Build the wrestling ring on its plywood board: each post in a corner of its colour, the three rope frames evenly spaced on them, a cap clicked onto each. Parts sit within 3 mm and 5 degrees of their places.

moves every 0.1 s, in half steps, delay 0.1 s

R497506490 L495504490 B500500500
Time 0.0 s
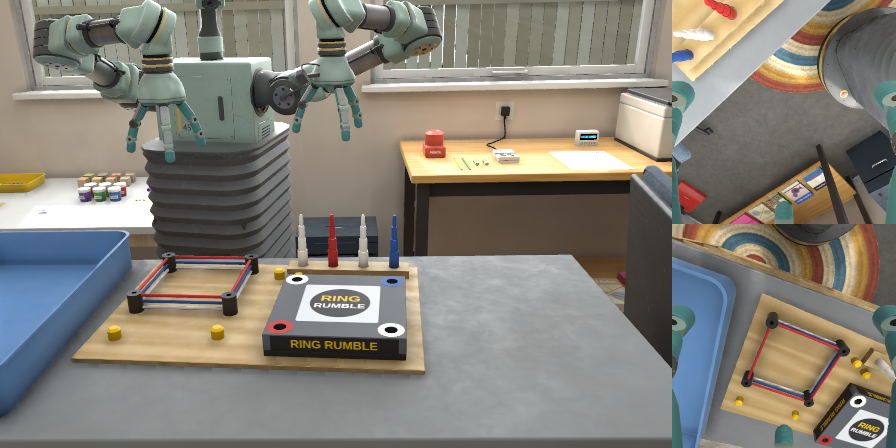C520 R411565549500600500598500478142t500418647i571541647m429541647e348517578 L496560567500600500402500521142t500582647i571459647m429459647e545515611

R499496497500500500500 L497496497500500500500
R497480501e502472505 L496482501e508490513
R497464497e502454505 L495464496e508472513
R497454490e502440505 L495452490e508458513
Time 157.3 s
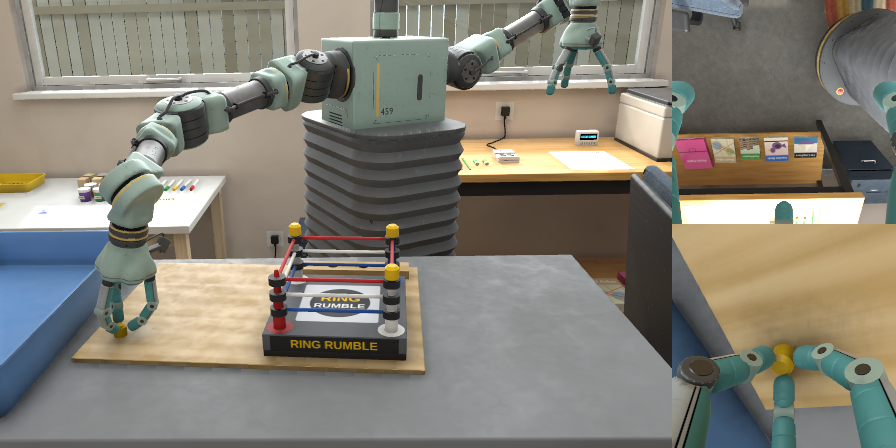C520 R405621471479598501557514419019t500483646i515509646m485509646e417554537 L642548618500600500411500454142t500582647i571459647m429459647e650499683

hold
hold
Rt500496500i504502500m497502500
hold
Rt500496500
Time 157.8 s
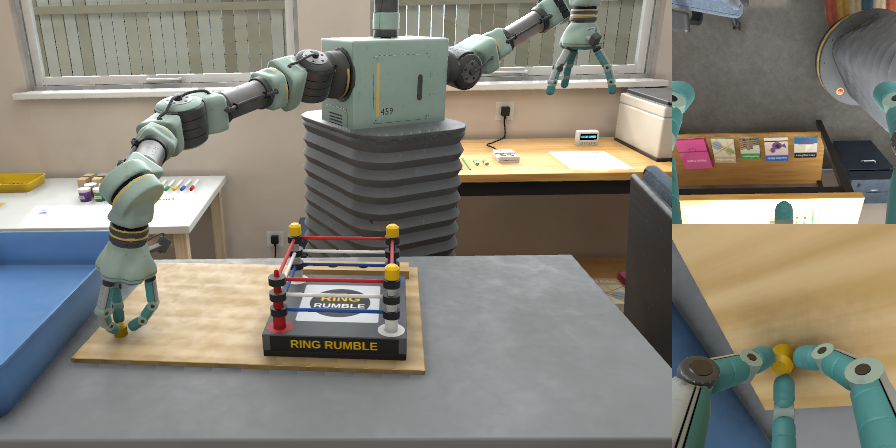C520 R405621471479598502557514419020t500482646i515509646m484509646e417554537 L642549618500600500411500454142t500582647i571459647m429459647e650499683

hold
R498502495
R498484495
R496464494501502498500t500498500i502501500m498501500
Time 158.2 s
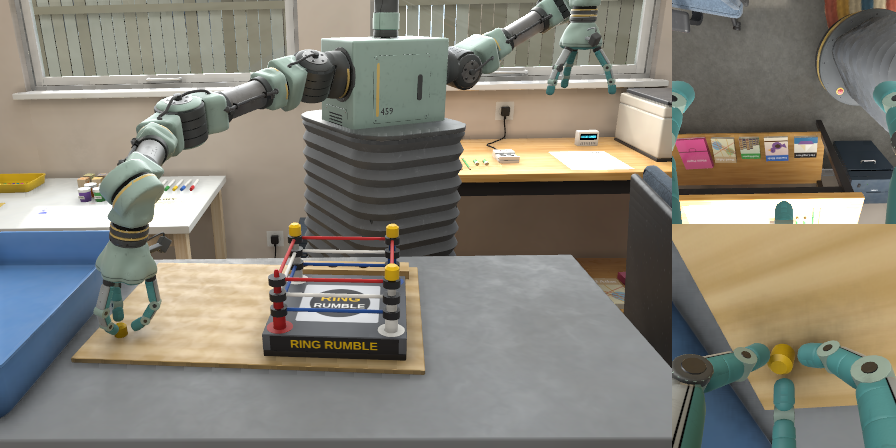C520 R405621471479598502557514419027t500478646i518511646m482511646e417554537 L642549618500600500411500454142t500582647i571459647m429459647e650499683

R492448493501504492500
R490446492499506485500t500498500i502501500m498501500
R488462492497508478500
R489482490497508473500
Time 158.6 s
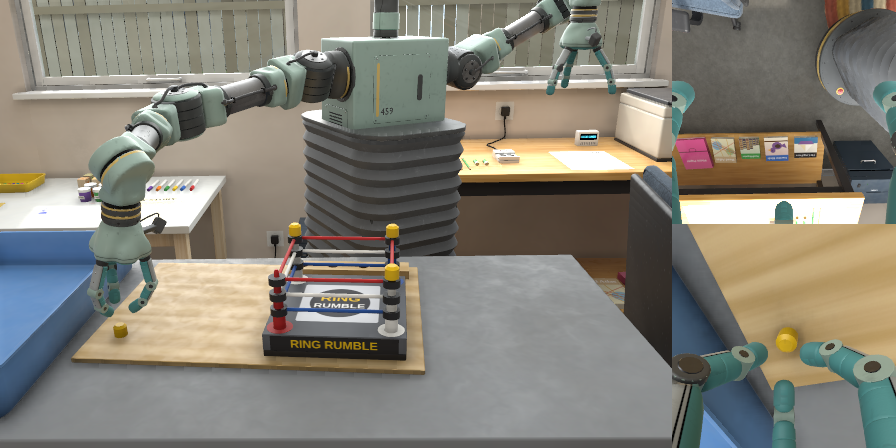C520 R405612471485599502555510417031t500476646i520512647m480512646e415550537 L642549618500600500411500454142t500582647i571459647m429459647e650499683

R487498489496508475500
R489504488497506480500
hold
hold
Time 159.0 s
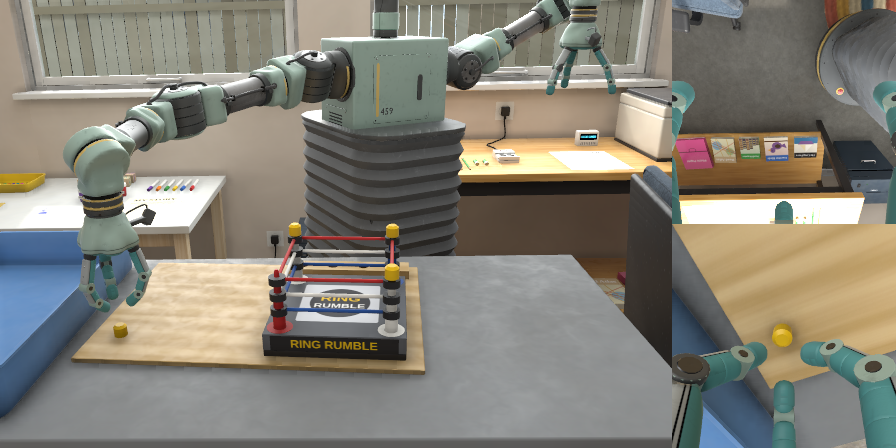C520 R404610471499600499552500415032t500476646i520512647m480512647e416549537 L642548618500600500411500454142t500582647i571459647m429459647e650499683

R494504492501500498500
hold
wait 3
R490522492
R489540494
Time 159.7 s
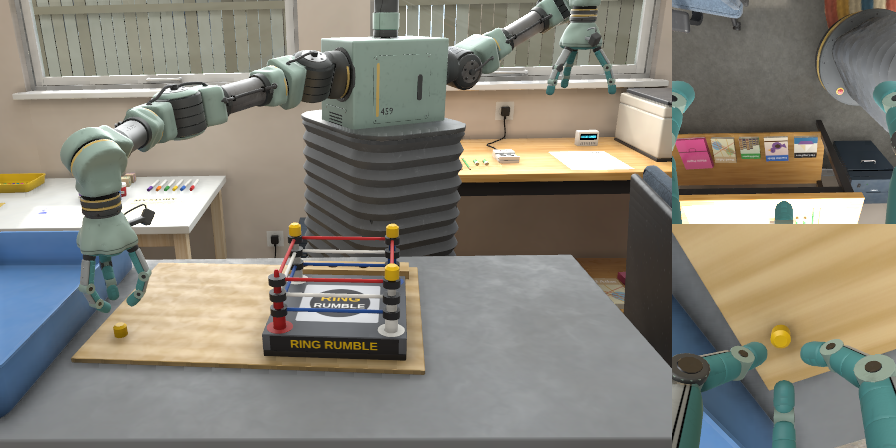C520 R405610471500600500552500415032t500476646i521512647m480512647e416549537 L642548618500600500411500454142t500582647i571459647m429459647e650499683

R489556494
R490558492
R491552490
R491542488
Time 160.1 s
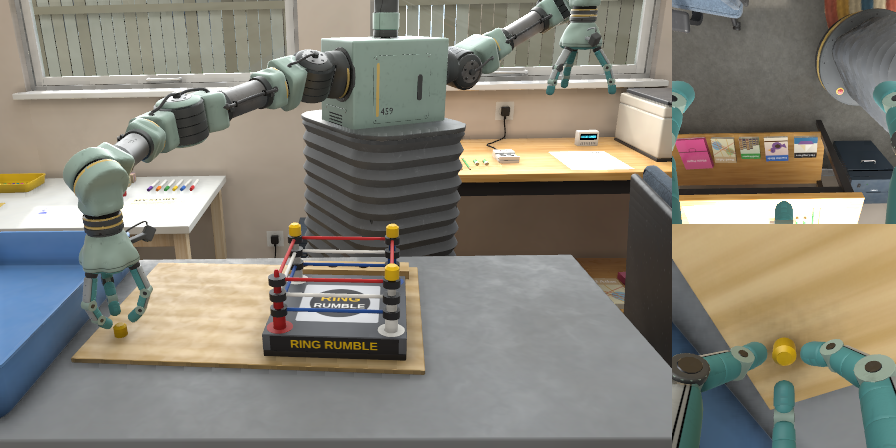C520 R404619472500600500552500415032t500476646i521512647m480512647e417553536 L642548618500600500411500454142t500582647i571459647m429459647e650499683

R491526488
hold
hold
Rt500504500i497498500m503498500
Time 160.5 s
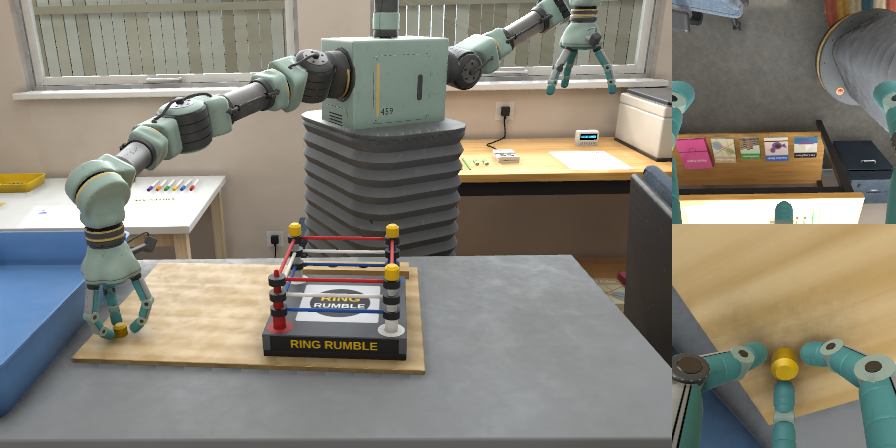C520 R404623472500600500552500415032t500476646i520512647m480512647e418555536 L642548618500600500411500454142t500582647i571459647m429459647e650499683

Ri496498500m504498500
Rt500505500i496498500m504498500
Rt500505500i496498500m504497500
Rt500504500i496497500m504497500
Rt500504500i496497500m504497500
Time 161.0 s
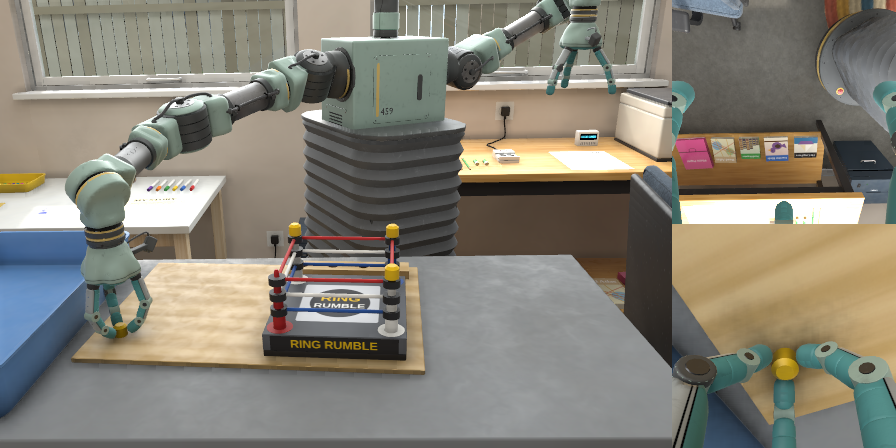C520 R404623472500600500552500415021t500482646i516510647m484509647e418555536 L642549618500600500411500454142t500582647i571459647m429459647e650499683

Rt500501499i499499499m502499499
Rt500512494i485492491m515492491
Rt500522487i473484480m528485480
Rt500529482i465480471m535480471
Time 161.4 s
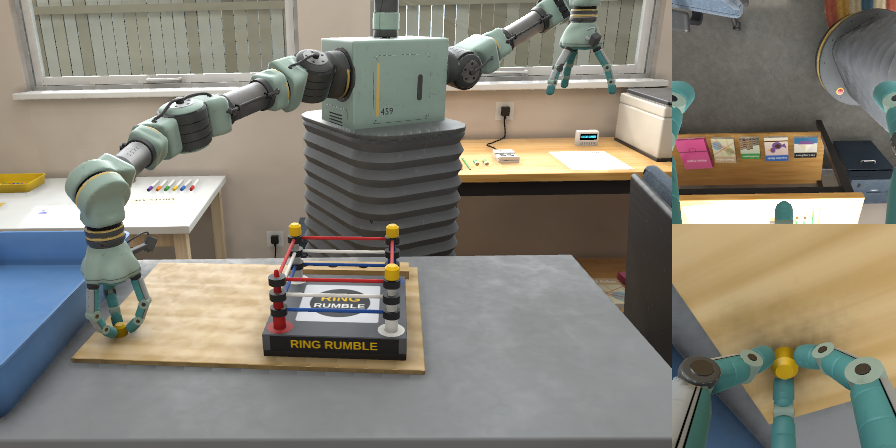C520 R404623472500600499552500415018t500483646i515509646m485508647e418555536 L642549618500600500411500454142t500582647i571459647m429459647e650499683

Rm533481472
hold
Rt500527483i467480472
hold
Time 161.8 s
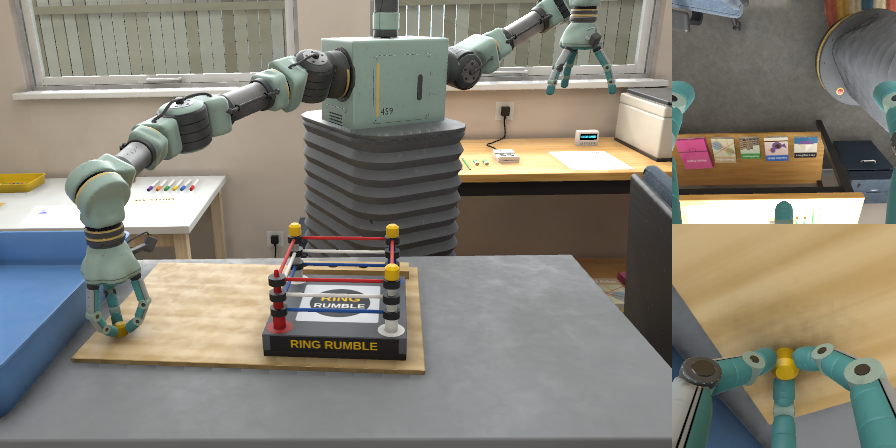C520 R404623472500600500552500415015t500485645i514508646m487508645e418555536 L642549618500600500411500454142t500582647i571459647m429459647e650499683

hold
R496482488
R505462487501498498500
R529446483501488498500
R555448481500478500500
R585448477500468500500
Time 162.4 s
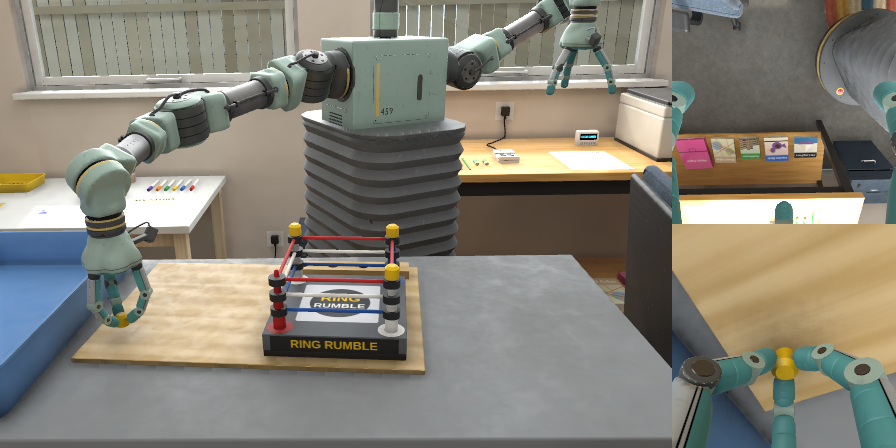C520 R406617471500600500554500416015t500485645i514508646m487508645e417552537 L642548618500600500411500454142t500582647i571459647m429459647e650499683

R600448476503464499500
R607446474503460499500
R609446475501460498500
R609444475501460498500e526464475
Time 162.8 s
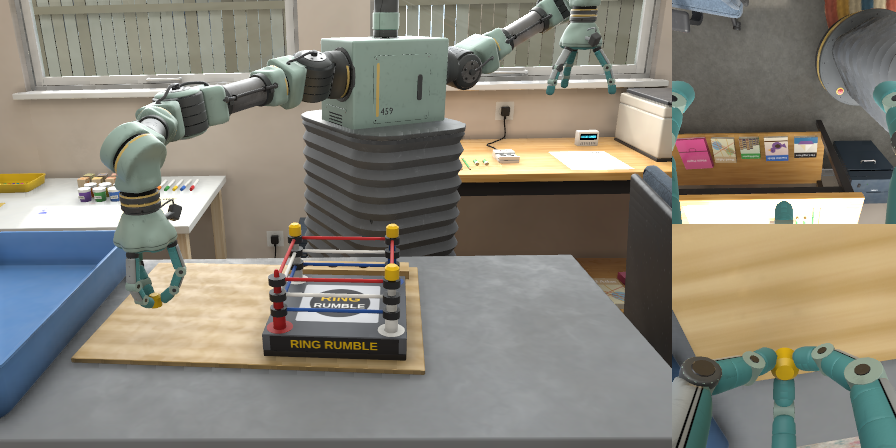C520 R424607468500600500571500429015t500485645i514508646m487508645e418549535 L642549618500600500411500454142t500582647i571459647m429459647e650499683

R610444475501460498500
R610444475500460500500
R611446473500460500500
R609444473500460500500
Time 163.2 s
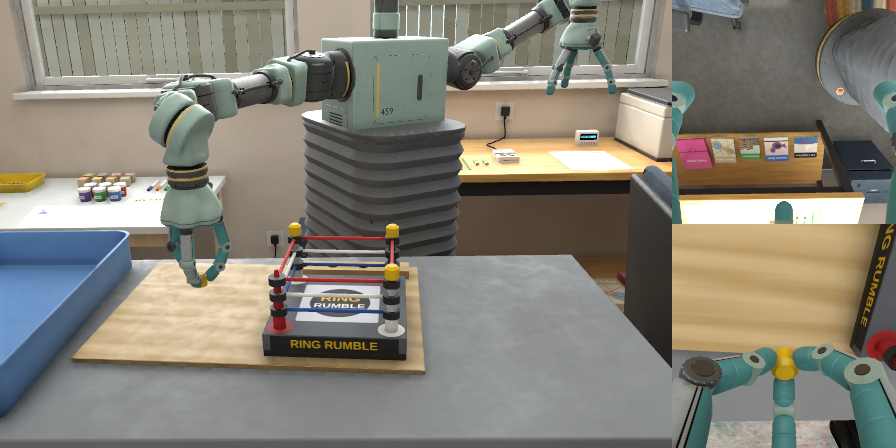C520 R444596464500600500586500449015t500485645i514508646m487508645e424544530 L642549618500600500411500454142t500582647i571459647m429459647e650499683

R607446474501462498500
R597452477501464498500
R583462481501466498500
R558486485500476500500
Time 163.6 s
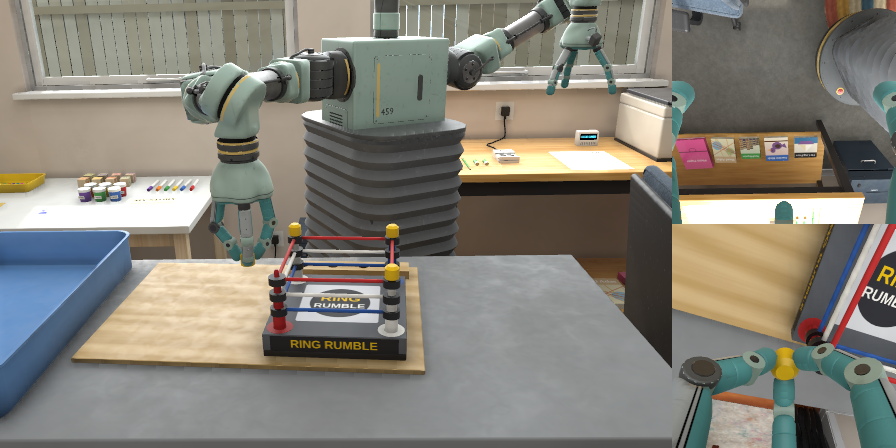C520 R466585459500600500597500474015t500485645i514508646m487508645e438538521 L643549618500600500411500454142t500582647i571459647m429459647e650499683

R536508489
R515518495
R506512496
hold
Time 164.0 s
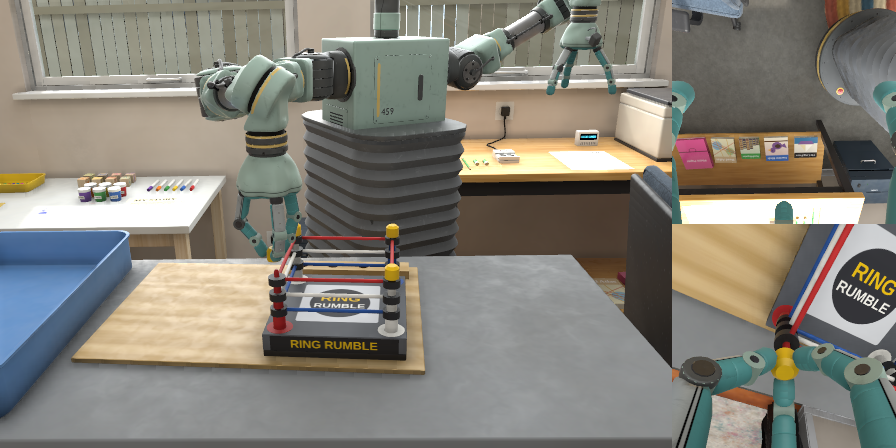C520 R473585458500600500598500482015t500485645i514508646m487508645e441538520 L643549618500600500411500454142t500582647i571459647m429459647e650499683

hold
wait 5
R497502497
hold
hold
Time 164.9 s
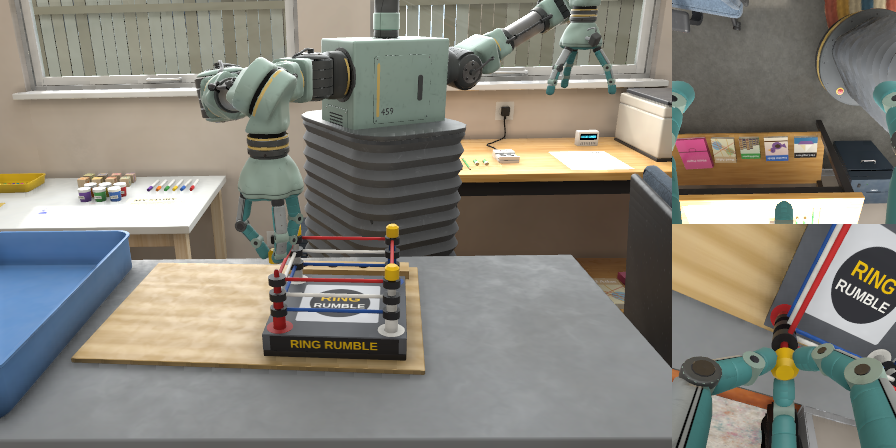C520 R473585458500600500598500482015t500485645i514508646m487508645e441538520 L642549618500600500411500454142t500582647i571459647m429459647e650499683

hold
R499514497
R499524497
R499532497
R497532497
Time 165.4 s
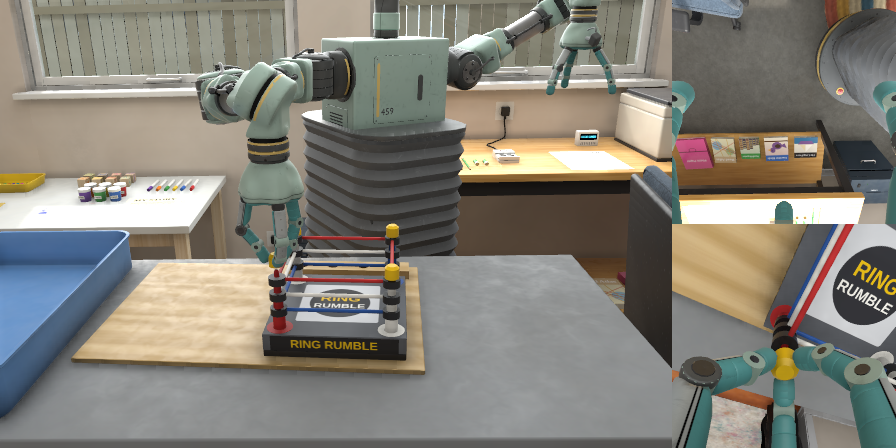C520 R473588457500600500598500482015t500485645i514508646m487508645e441539520 L642549618500600500411500454142t500582647i571459647m429459647e650499683

R497532497
R499530497
R498530499
R498538499
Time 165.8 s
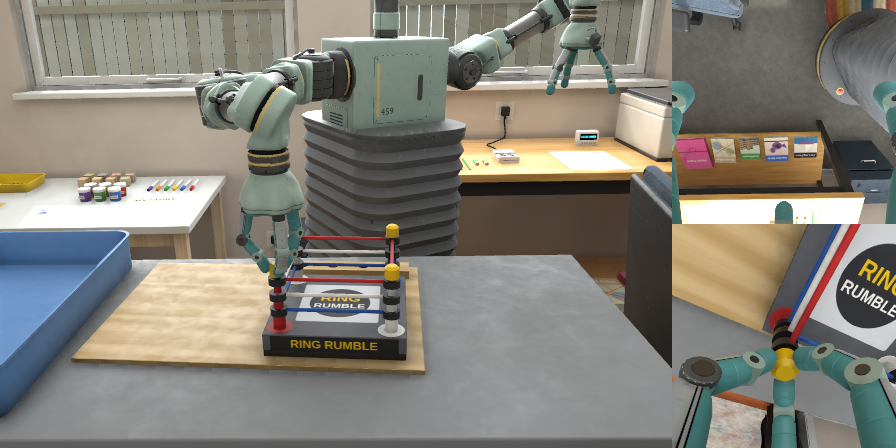C520 R473591457500600499598500482015t500485645i514508645m487508645e441541520 L643548618500600500411500454142t500582647i571459647m429459647e650499683

R497540497
R496536494
R494522494
R493510495
